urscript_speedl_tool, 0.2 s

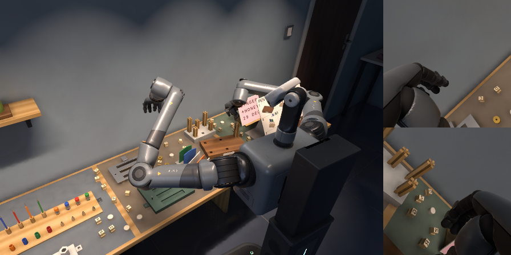R 261 840 1333, 29 95 14, -42 -1 91, 43, tips 17 17 123, 26 76 125, 6 76 124, -13 40 65. L -148 677 1070, 0 100 0, 48 0 -88, 96, tips 17 13 122, 29 -106 123, 6 -107 125, -18 -107 121. Base. Camera 1012, 1 57 82, 100 -2 0

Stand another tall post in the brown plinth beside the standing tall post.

speedl(in_tool([0.107, 0.187, -0.053, -0.09, -0.04, -0.25]), a=5) # right
rq_move(141) # right
set_thumb([0.000, 0.000, 0.000]) # right
set_index([0.000, 0.000, 0.000]) # right
set_middle([0.000, 0.000, 0.000]) # right
set_ring([0.000, 0.000, 0.000]) # right
speedl(in_tool([0.000, 0.000, 0.000, 0.00, 0.00, 0.00]), a=5) # left
rq_move(0) # left
set_thumb([0.000, 0.000, 0.000]) # left
set_index([0.000, 0.000, 0.000]) # left
set_middle([0.000, 0.000, 0.000]) # left
set_ring([0.000, 0.000, 0.000]) # left
set_base([0.000, 0.000, 0.00])
